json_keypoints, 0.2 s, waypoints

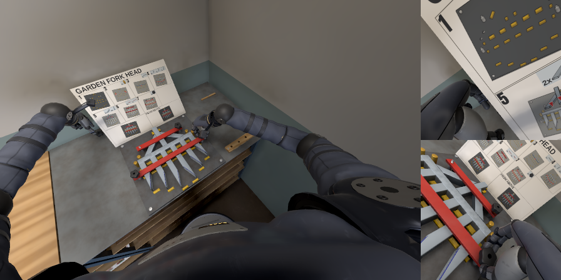R 525 -77 918, 0 0 -100, 77 64 0, 25, tips 15 26 124, 24 67 126, 6 67 125, -10 43 56, -22 42 51. L 684 442 931, 0 -1 -100, -88 -48 1, 43, tips 15 -18 124, 23 -75 126, 6 -76 126, -10 -40 66, -21 -39 60. Base. Head -14 56. Camera 119 -18 1476, 54 -14 -83, -25 -97 0
{"right": {"points": [524.2, -76.8, 1038.0, 507.3, -91.3, 917.9, 542.0, -62.3, 918.0], "thumb": [14.8, 26.4, 124.4], "index": [24.4, 66.5, 125.9], "middle": [6.5, 66.6, 125.0], "ring": [-9.9, 42.9, 56.1], "little": [-21.9, 41.6, 50.9]}, "left": {"points": [684.9, 443.7, 1051.0, 656.7, 427.0, 931.4, 711.8, 457.2, 930.7], "thumb": [15.1, -17.9, 124.3], "index": [23.3, -75.5, 125.7], "middle": [6.2, -76.1, 125.6], "ring": [-10.1, -40.2, 65.9], "little": [-21.5, -38.9, 59.6]}, "base": [0.0, 0.0, 0.000], "head": [-0.252, 0.978]}

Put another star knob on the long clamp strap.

{"right": {"points": [524.3, -76.6, 1036.8, 513.0, -86.2, 916.8, 536.2, -67.0, 916.8], "thumb": [19.5, 55.5, 114.3], "index": [21.7, 50.0, 120.0], "middle": [5.8, 54.2, 119.9], "ring": [-10.0, 43.1, 56.0], "little": [-21.4, 41.2, 51.2]}, "left": {"points": [696.0, 446.3, 1030.8, 669.6, 429.4, 910.8, 722.3, 463.9, 910.9], "thumb": [15.3, -17.7, 124.3], "ring": [-10.3, -40.2, 65.2], "little": [-21.2, -38.9, 59.8]}}
